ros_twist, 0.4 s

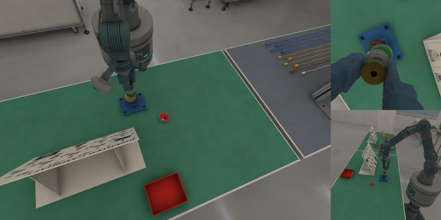R 435 -240 170, -1 0 -100, 54 -84 -1, 33. Base. Camera 828 -401 746, -33 34 -88, 62 78 7

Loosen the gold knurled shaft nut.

twist: {linear: {x: 0.016, y: 0.023, z: 0.000}, angular: {x: 0.00, y: 0.00, z: 1.64}}
gripper: {position: 0.023}
cmd_vel: {linear: {x: 0.000, y: 0.000}, angular: {z: 0.000}}
